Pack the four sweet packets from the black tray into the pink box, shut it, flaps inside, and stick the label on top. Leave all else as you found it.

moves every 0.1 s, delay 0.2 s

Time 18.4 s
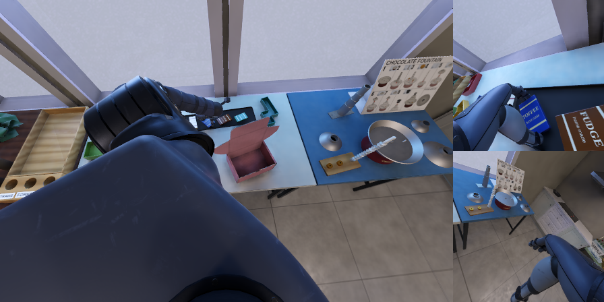C564 R633590197500600500580500560096t515488623i521606624m504606625r487607622l472604602e573488140 L471691397500600500573500431076t515499625i524408626m506408626r490460561l479460555e441588345 E554564

L500491500
L499482499500501500500
L496471492500505500500t500489501r499499499l500499498e481471509
L491463483500512500500
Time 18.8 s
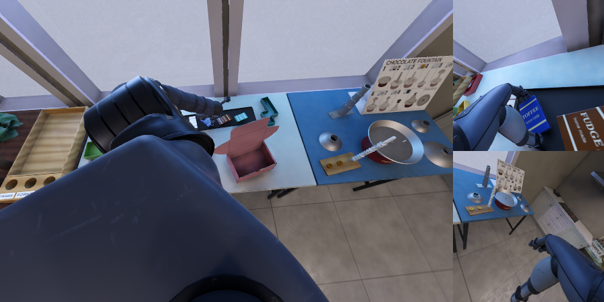C564 R633590197500600500580500560096t515488623i521606624m504606625r487607622l472604602e573488140 L470687397500600500572500431075t515499624i524409625m506409625r490459557l478459552e439585345 E554564

L481464469500522500500
L473469455500531500500m500505500r500498499
L471473448500536500500
L474475445499537500500
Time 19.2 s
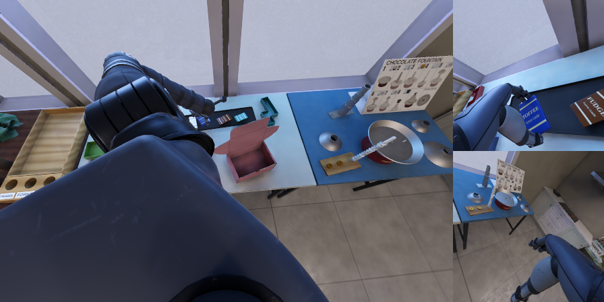C564 R633590197500600500580500560096t515488623i521606624m504606625r487607622l472604602e573489140 L463672384500600501548501412075t515499625i524409625m506409625r490458556l478458551e426563349 E554564

L483478441498536500500
L492482437499536500500
L504488434499535500500
L514493432499533500500
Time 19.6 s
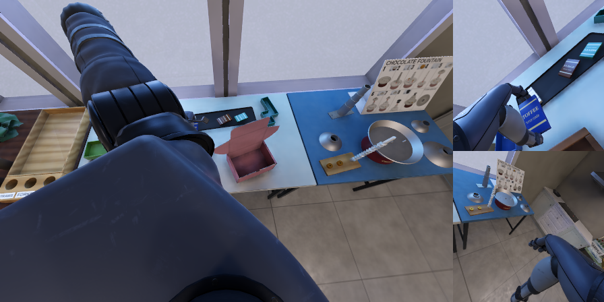C564 R633590197500600500580500560096t515488623i521606624m504606625r487607622l472604602e573489140 L456663363500600500502500400075t515499625i524408625m506408625r490457556l478458551e423546350 E554564

L522497432500530499500
L527500433500529499500
L532501436500528500500
L537500441500528500500
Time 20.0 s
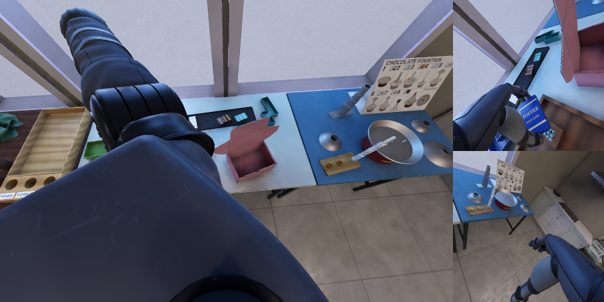C564 R633590197500600500580500560096t515488623i521606624m504606625r487607622l472604602e573489140 L465661329500600500450500413075t514499625i524408625m506408625r490457556l478458551e421551348 E554564

L549500457499526500500
L561500477499522500500
L568500500500516500500e514530501
L569500517500511499500
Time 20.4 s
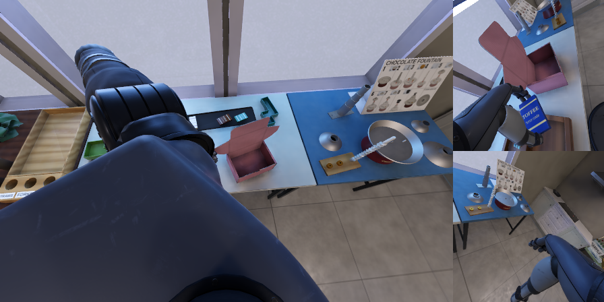C564 R633590197500600500580500560096t515488623i521606624m504606625r487607622l472604602e573489140 L486661311499600500421500438075t514499625i524408625m506408625r490457556l478458551e420566343 E554564

L568500526499508499500
L565499528499507500500
L558499525500506500500
L549499520500504499500
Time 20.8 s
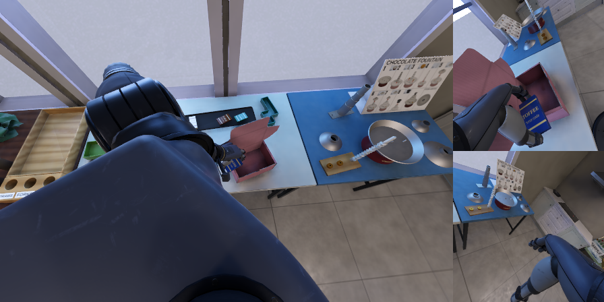C564 R633590197500600500580500560096t515488623i521606624m504606625r487607622l472604602e573488140 L515661320499600499414499450075t514499625i524408625m506408625r490457556l478458551e430578345 E554564

L535499515500503499500e522511505
L522499510e516505505
L510500505500501500500
hold
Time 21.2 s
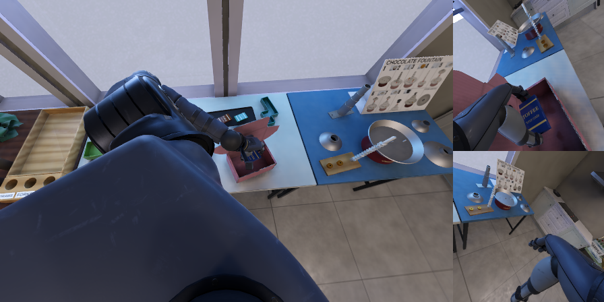C564 R633590197500600500580500560096t515488623i521606624m504606625r487607622l472604602e573488141 L531660327500600499411500454075t514499625i524408625m506408625r490457556l478458551e439583347 E554564

hold
hold
L500506500
L500515500
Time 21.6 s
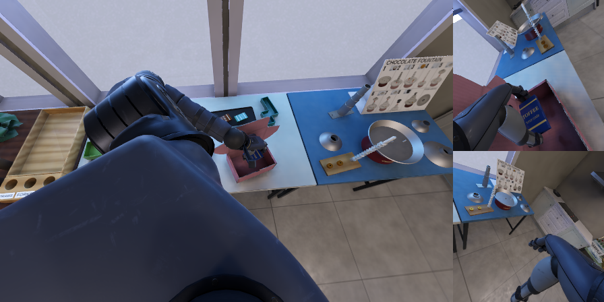C564 R633590197500600500580500560096t515488623i521606624m504606625r487607622l472604602e573488141 L532661328500600499411500455075t514499625i524408625m506408625r490457556l478458551e440583348 E554564

L499526501
L499534501
L499539501
L499541500
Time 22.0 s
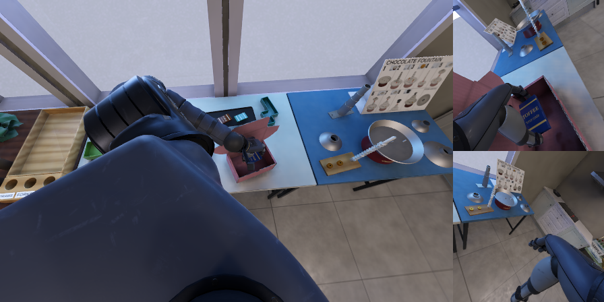C564 R633590197500600500580500560096t515488623i521606624m504606625r487607622l472604602e573488141 L532671328500600499411499455075t514499625i524408625m506408625r490457556l478458551e441588345 E554564

L499536500
L499529500
L500521501e506509494
L500514501
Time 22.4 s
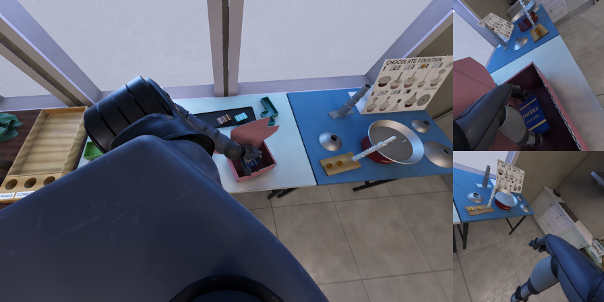C564 R633590197500600500580500560096t515488623i521606624m504606625r487607622l472604602e573488141 L531687328500600499411499455075t514499625i524408625m506408625r490457556l478458551e444596339 E554564

L500506500
hold
L500500500501500500500
hold
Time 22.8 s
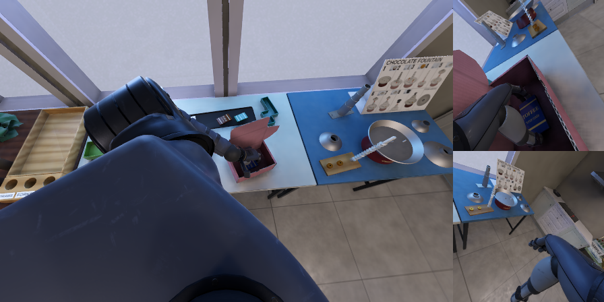C564 R633590197500600500580500560096t515488623i521606624m504606625r487607622l472604602e573488141 L531691328500600499411500455075t514499625i524408625m506408625r490457556l478458551e445598338 E554564

hold
L500499501t501492500m500504500
L500498501t500497500i500501500m500501500
L500493500t500501500i500499500m500499500
L500486499t500502500i500498500m500498500
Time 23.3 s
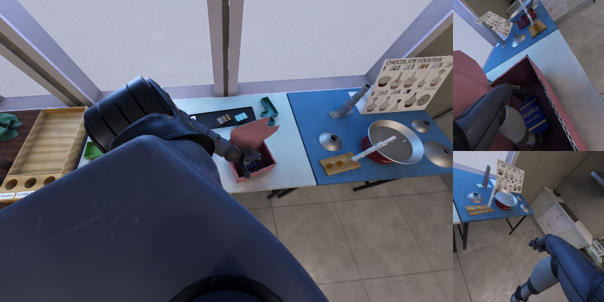C564 R633590197500600500580500560096t515488623i521606624m504606625r487607622l472604602e573488141 L531691328500600500411500455076t515499625i524408625m506408625r490457556l478458551e445598338 E554564

L500476499t500503500i500497500m500497500
L500469499t500504500i500496500m500496500
L500464500t500502500i500495500m500495500r500502502l500501502
L500463499t500501500r500501504l500501503
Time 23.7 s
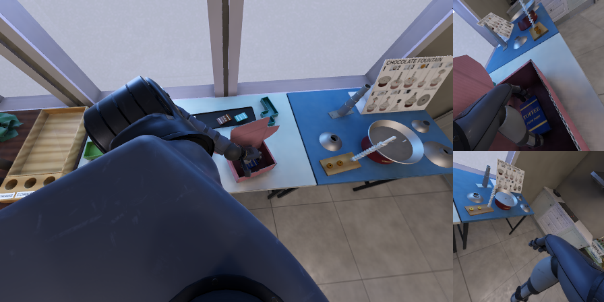C564 R633590197500600500580500560096t515488623i521606624m504606625r487607622l472604602e573488141 L531683328500600500411500455082t515502624i524406625m506406625r490457556l478458551e443593341 E554564

L501463499t500501500r500502507l501502506e496481513
L501466499l500501504e498482512
L500474500r500500504
L500483499r500500502l500500502
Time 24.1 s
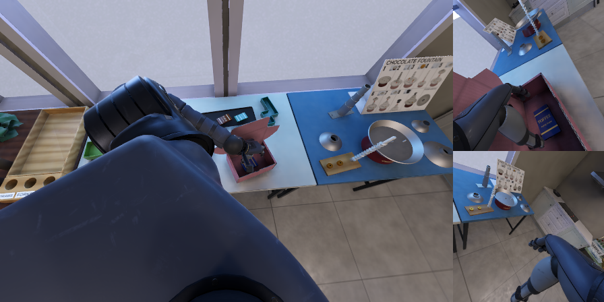C564 R633590197500600500580500560096t515488623i521606624m504606625r487607622l472604602e573488140 L532667328500600500411500455088t514505624i524401625m506401625r490459561l478460555e441586346 E554564

L500491500r500500502
L500497500t501500500
Lr500500501l501500501
Lr500501501l501500501
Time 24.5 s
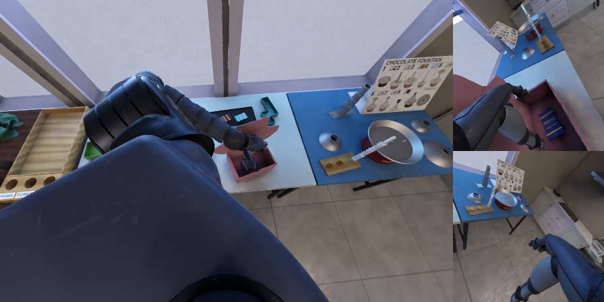C564 R633590197500600500580500560096t515488623i521606624m504606625r487607622l472604602e573488140 L531660328500600500411500455089t514505624i524401625m506401625r490459564l478460558e440583348 E554564

L499500499t500496500i500504500m500504500r500501501l501501502
L492500497t500488500i500512500m500512500
L483500493500499500500t500488500i500512500m500512500
L470500487500497500500t500499500i499500500m500501500
L457500483500496500500t500494500i499502500m500503500r500500499l500499499
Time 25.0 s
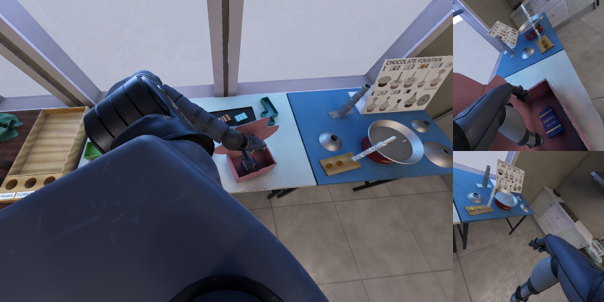C564 R633590197500600500580500560096t515488623i521606624m504606625r487607622l472604602e573488140 L528660326500600500411500454069t515495625i524412625m506411625r490460566l479461560e437582347 E554564

L445500478500496500500t500499500i500501500m500501500r500499500l500499500
L438501474500495500500t500493500i500505500m500505500r500500499l500500499
L434501474500494500500t500491500i500505500m500505500r500500497l500500497e476473496
L433500478500492500500t499500500i500500499m500501500r500500501l500501500e482473499
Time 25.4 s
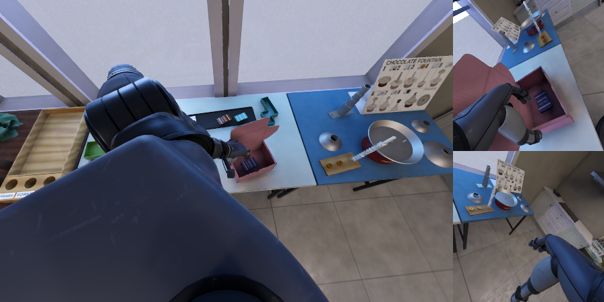C564 R633590197500600500580500560096t515488623i521606624m504606625r487607622l472604602e573488140 L506660317500600500414500448064t515492625i524413626m506413625r490459566l479461559e426574344 E554564

L434500493500488500500t500496500i500503500m500503500r500500501
L436500511499483500500t500504500i500499500m500499500r500500502l500500502
L446501535499478500500
L458501553500474501500i500499500
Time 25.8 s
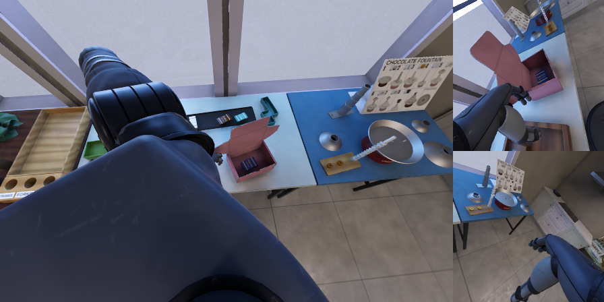C564 R633590197500600500580500560096t515488623i521606624m504606625r487607622l472604602e573488141 L477660313500600500425500434057t515488625i523416625m506416625r490460566l479461559e419560345 E554564

L468500563500473501500
L474500567500472500500
L484503569500471500500
L495507569500471501500
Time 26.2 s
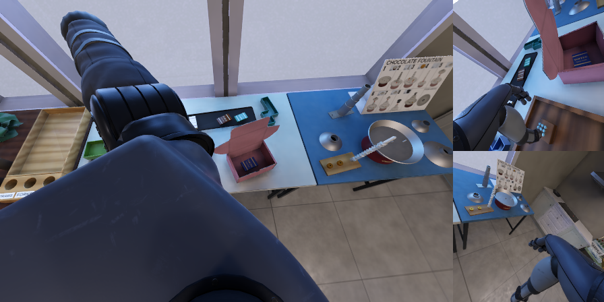C564 R633590197500600500580500560096t515488623i521606624m504606625r487607622l472604602e573488141 L461660338500600499456500410061t515491625i523415625m506415625r490460566l478461560e422545350 E554564

L513511566501472501500
L528515561501473500500
L541518555500474500500
L547520550500476500500
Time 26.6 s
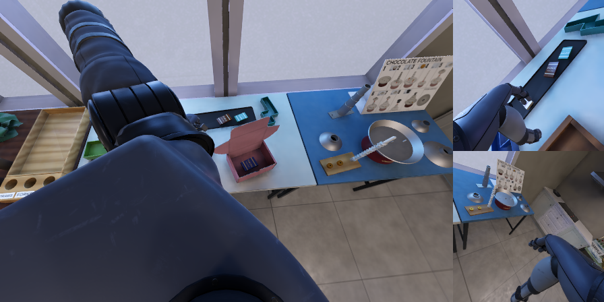C564 R633590197500600500580500560096t515488623i521606624m504606625r487607622l472604602e573488141 L464665367500600500497500400061t515491625i523415625m506415625r490460566l478461560e423549350 E554564

L549520548500477501500
L548520547500478501500e535563496
L544518541501480500500e543553498
L537515534501483500500
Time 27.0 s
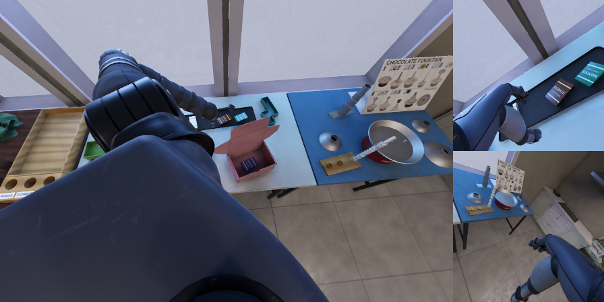C564 R633590197500600500580500560096t515488623i521606624m504606625r487607622l472604602e573488141 L484674389500600499533499405061t515491625i523415625m506415625r490460566l478461560e432575348 E554564

L526510524500488500500
L517506516501493500500
L508503507501497501500
L502501502
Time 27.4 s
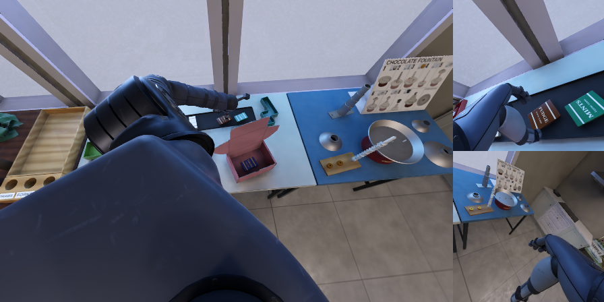C564 R633590197500600500580500560096t515488623i521606624m504606625r487607622l472604602e573488140 L496679401501600499550499413061t515491625i523415625m506415625r490460566l478461560e447588347 E554564

hold
hold
L501508500
L501516500
